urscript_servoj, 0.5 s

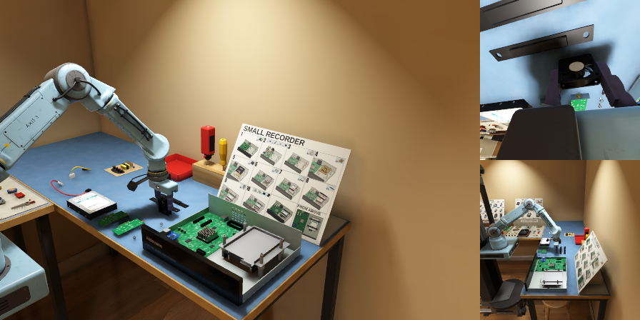R joints -16 55 -24 92 18 46 -34, 626 12 36, 1 -1 -100, -1 -100 1, 49. Torso joints 538. Base. Camera -117 -935 656, 72 58 -37, 63 -78 2
servoj([-0.2871, 0.9554, -0.4160, 1.6044, 0.3209, 0.8019, -0.5883])
rq_move(82)
set_torso([0.538])
set_base([0.000, 0.000, 0.0000])

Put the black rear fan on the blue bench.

servoj([-0.2794, 0.9545, -0.4079, 1.6059, 0.3269, 0.7991, -0.5951])
rq_move(29)
